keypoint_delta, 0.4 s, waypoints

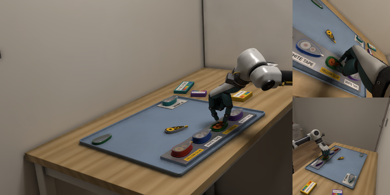R 213 499 1245, 1 100 0, -76 0 65, 7, tips 15 31 124, 16 62 125, 6 44 74, -10 40 66, -21 39 60. Base. Camera 546, -2 31 95, 100 8 0

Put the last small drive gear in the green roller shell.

R500507500504500497497500503i500500500m499500500r500500500l501500500 B500500500
